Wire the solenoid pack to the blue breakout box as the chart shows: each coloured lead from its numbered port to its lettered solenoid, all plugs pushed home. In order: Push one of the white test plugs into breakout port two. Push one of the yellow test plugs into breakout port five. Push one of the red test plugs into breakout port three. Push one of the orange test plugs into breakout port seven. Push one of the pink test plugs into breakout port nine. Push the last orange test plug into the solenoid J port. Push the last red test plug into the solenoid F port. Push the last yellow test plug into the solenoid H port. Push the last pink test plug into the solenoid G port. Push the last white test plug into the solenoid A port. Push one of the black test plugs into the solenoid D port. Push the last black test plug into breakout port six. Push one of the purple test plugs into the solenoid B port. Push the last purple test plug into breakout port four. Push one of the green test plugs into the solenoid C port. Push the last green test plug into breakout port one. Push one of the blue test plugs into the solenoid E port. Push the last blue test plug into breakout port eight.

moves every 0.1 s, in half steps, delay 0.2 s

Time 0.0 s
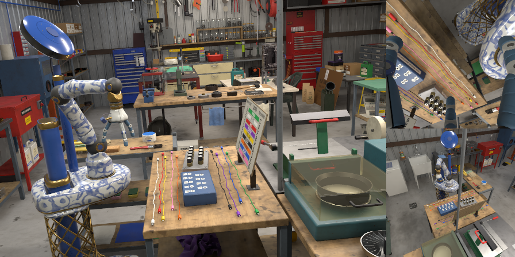C515 R408619653500600500454500589142t500418647i571541647m429541647e333568686

hold
B500497497
B500490488
B500481476
B500472465
B499465456
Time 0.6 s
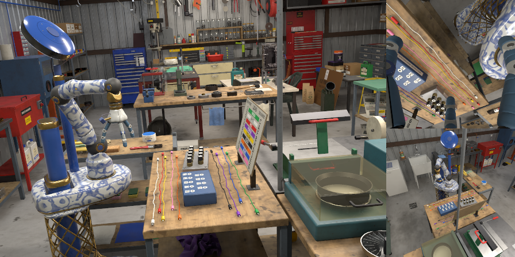C515 R407619647501600500458500591142t500418647i571541647m429541647e335568682

B498459449
B498455444
B498453442
B498454442
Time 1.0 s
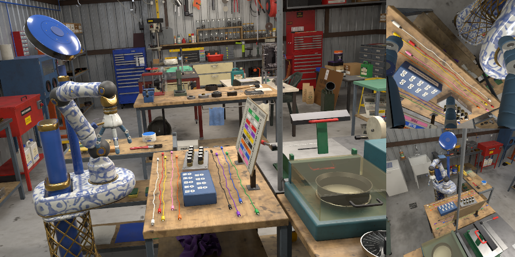C515 R405619622501600500472500596142t500418647i571541647m429541647e338568668

B499456446
B499460451
B499467459
B500476470
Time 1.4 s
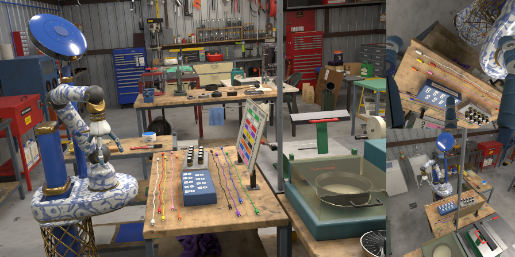C515 R398619595501600500488500599142t500418647i571541647m429541647e339568652

B500485482
B500493492
hold
hold
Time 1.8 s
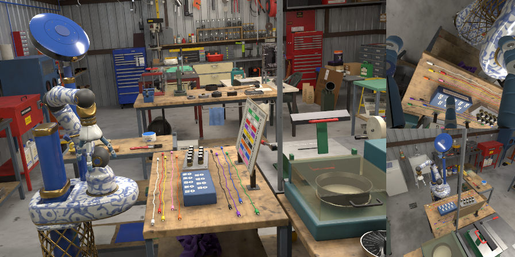C515 R394619586501600500494500600142t500418647i571541647m429541647e339568646

hold
hold
hold
hold
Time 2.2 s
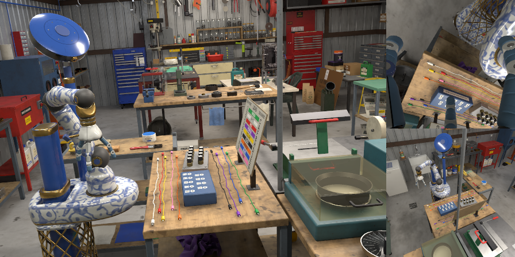C515 R394619586501600500494500600142t500418647i571541647m429541647e339568646

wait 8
R503500501
R521508509496500500500t500506500i495497500m505497500
R544516517488500500500t500512500i490494500m510494500
R562522525483500498500i490494500m510494500
R574528530480500497500t500509499i491495499m509495499
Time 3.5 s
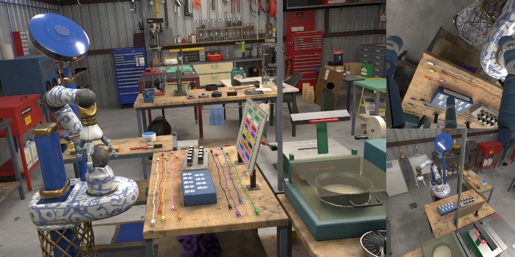C515 R395620587501600499494501600142t500419647i570540647m430540647e340568647

R586538535476500497500t500506500i491495500m509495500
R593546540471500498500t500506500i490495500m510495500
R591552545469500497500t500506500i490494500m510494500
R587558546466500496500t500507500i490494500m510494500
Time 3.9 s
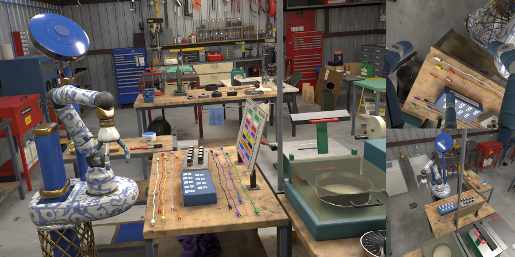C515 R411627592501599484495516599117t500433646i557533647m443533647e344566650

R580566545463498495500t500507500i490494500m510494500
R575574545463498495500t500508500i490494500m510494500
R564584542461500496500t500508500i490494500m510494500
R555592538461498496500t500509500i490494500m510494500
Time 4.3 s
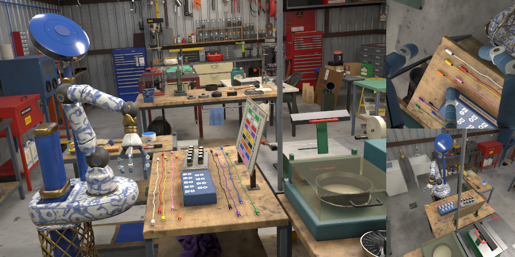C515 R432642603502590456495544589090t500442647i544525647m456525647e359561655

R541600528465498494500t500509500i489494500m511494500
R528602517470498496500t500509500i489494500m511494500
R516592505478498498500t500512500i489494500m511494500
R508576493487498498500t500512500i489494500m511494500
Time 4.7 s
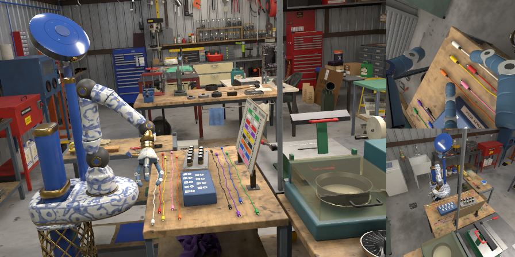C515 R442662609503574432496568574065t500452647i532519647m468519647e386560660

R502558487494498497500t500512500i489494500m511493500
R499540487t500512500i490494500m510494500
R500522491t500512500i495497500m505497500
R499506498500500500500t500512500i496498500m504498500
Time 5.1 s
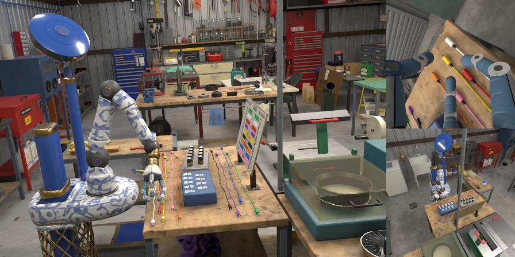C515 R444677607504567426496574567037t500467647i520512647m480511647e403564662

Rt500504500i497498499m503498499
R500500500t500507497i488493494m512493494
R501500497t500503500i500499500m500500499
R499506489t500506498i495497497m505497497
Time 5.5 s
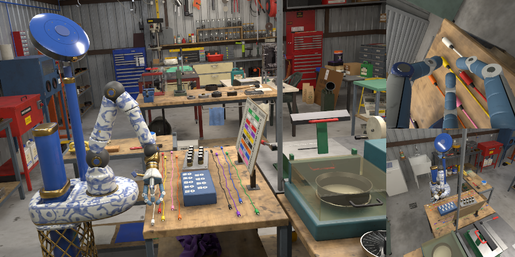C515 R444679607504567426496574567021t500478647i514509647m486508647e404565662

R496512480t500513495i487493492m513493492
R496516472t500500501i504502502m496502502
R495516471t500501500i500500501m500500501
R496514477t500495503i508506504m492506504
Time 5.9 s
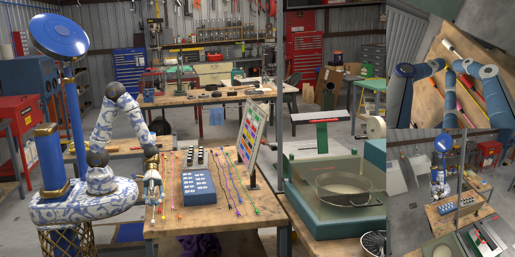C515 R444681603504567426496574567001t500488643i506503642m494503642e407566661

R496510484
R498506492i505503502m495503502
Rt500499501
hold
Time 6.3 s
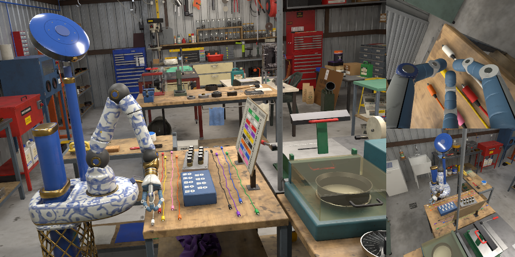C515 R443684599504567426496574567015t500484646i513508646m487508646e410567660

hold
hold
hold
R501498497
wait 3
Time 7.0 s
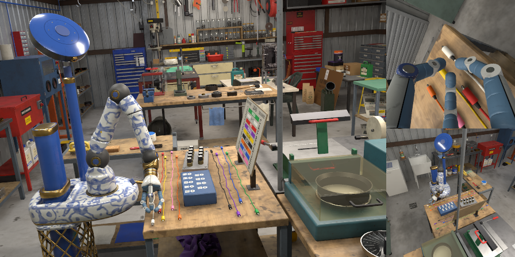C515 R443684598504567426496574567017t500483647i514508647m486508646e410567660

R499504494
R500506488
R502510483
R501512481
R501516481
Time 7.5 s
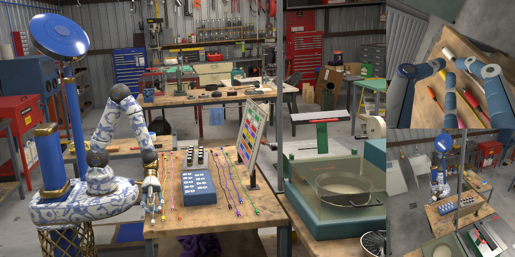C515 R443685597504567426496574567017t500483647i514508647m486508646e412568659

R503518480e527514499
R500520484
R500518491
R500514496
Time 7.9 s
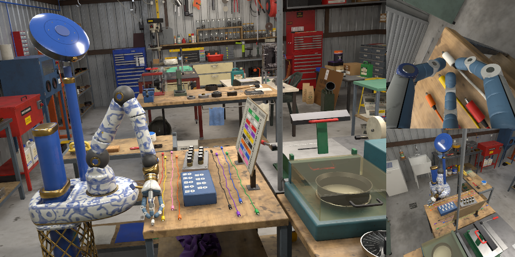C515 R443689592504567426496574567017t500483647i514508647m486508646e418571658

R501510497
R502508499
R501506497i501504501m499504501
Ri501506501m499505502
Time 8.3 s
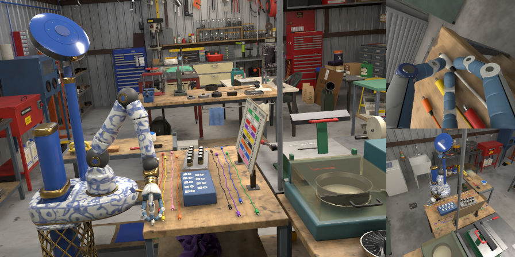C515 R443691592504567426496574567015t500483647i514505646m486505645e420573658

Ri501507502m498506502
Ri488497498m511497498
Ri482494490m518494490
Ri484495490m517494490
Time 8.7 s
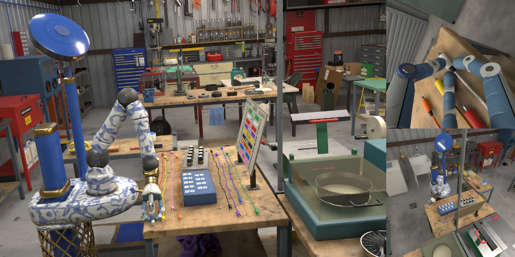C515 R443691591504567426496574567015t500483647i514504645m486505645e420573658

Ri489498493m512497493
Ri489500494m512499494
hold
Rm511500495
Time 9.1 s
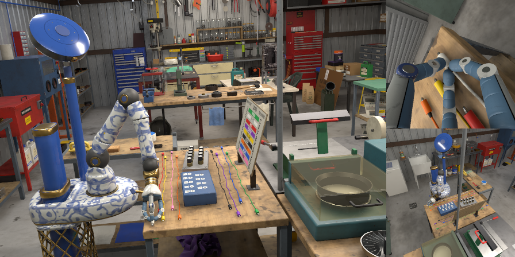C515 R443692591504567426496574567007t500483647i509501643m492502643e421573658

hold
hold
hold
Ri483495489m517493488
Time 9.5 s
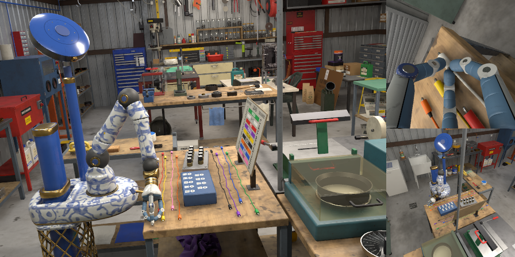C515 R443692591504567426496574567007t500483647i509502643m492502643e420573658

hold
hold
Rm517495489
hold
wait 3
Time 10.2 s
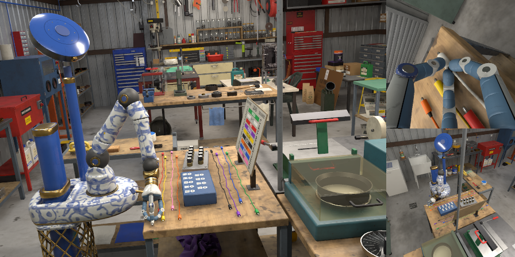C515 R443692591504567426496574567008t500482647i509501643m492501643e420573658

hold
R500490500508504489500
R501478502514510476500
R500468504520516466500
R502464508524520461500
R506458515530526456500
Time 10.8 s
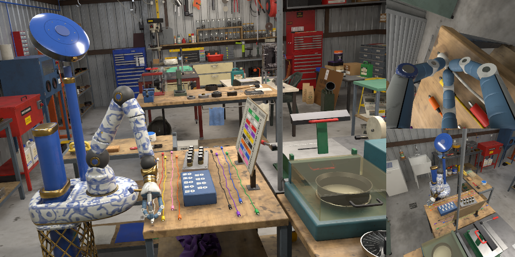C515 R444688592510572432513567573008t500482647i509501643m492501643e411568656

R510452522534528454500
R516448532538530456500
R521446543540530457500
R529444553541532459500
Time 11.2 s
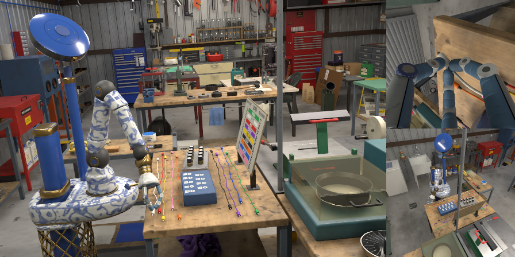C515 R446678597523582447547538580008t500482647i509501643m492501643e390561655

R535444563542532461500
R543444577543530462500
R548444588545530466500
R551448593545528470500
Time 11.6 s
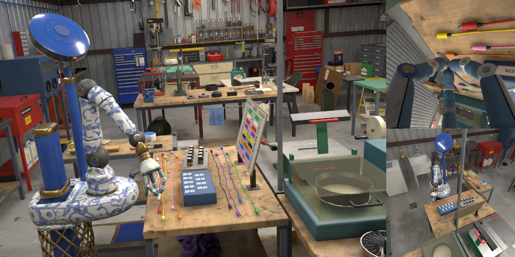C515 R455665612539585466571495570007t500482647i509501643m492501643e372559657

R554450598543526474500
R555452600539522479500
R558456601537520480500
R560462600536518482500
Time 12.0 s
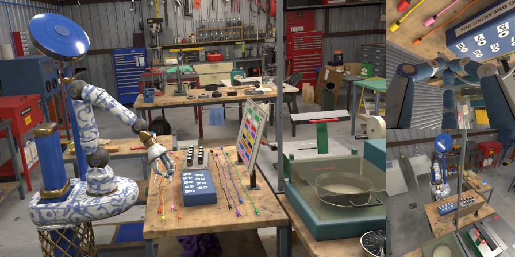C515 R467653633551584483579462547007t500482647i509500643m492501643e365560657

R562464600535516485500
R567470600533516486500
R572480597532514487500
R575504591528512489500
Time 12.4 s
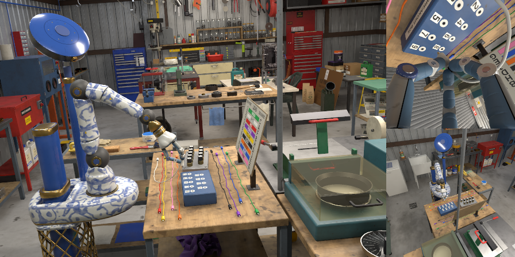C515 R480645654559580495579443523008t500482647i509500643m492501643e369559658

R572528577525510491500
R554552552515506494500
R531568526508502498500
R514564513
